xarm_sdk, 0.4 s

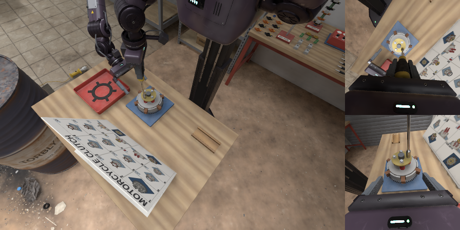R 340 -179 936, 0 84 -54, 100 0 0, 110. L 363 -90 1103, 0 -1 -100, 81 58 0, 29. Base. Camera 611 255 1539, -38 -28 -88, -65 76 4
right.set_servo_cartesian([340.2, -178.9, 936.5, 179.9, -57.3, 90.0])
right.set_gripper_position(846)
left.set_servo_cartesian([363.1, -89.7, 1102.6, -179.8, 0.3, 125.7])
left.set_gripper_position(225)
base.move(0.0, 0.0, 0.0)

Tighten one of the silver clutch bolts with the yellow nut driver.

right.set_servo_cartesian([340.4, -178.6, 936.7, 180.0, -57.3, 89.9])
left.set_servo_cartesian([366.3, -89.3, 1103.4, -180.1, 0.5, 74.8])
left.set_gripper_position(2)
base.move(0.0, 0.1, 0.0)
